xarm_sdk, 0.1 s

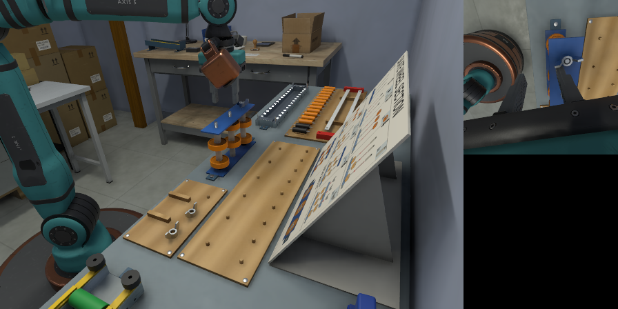R 507 266 140, 0 0 -100, 99 14 1, 46. Camera 869 -404 397, -41 77 -49, 90 43 -6
arm.set_servo_cartesian([506.6, 266.3, 140.3, 179.7, -0.2, 98.0])
arm.set_gripper_position(357)

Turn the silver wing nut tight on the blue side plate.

arm.set_servo_cartesian([503.2, 290.9, 140.2, 179.9, -0.2, 98.1])
arm.set_gripper_position(355)
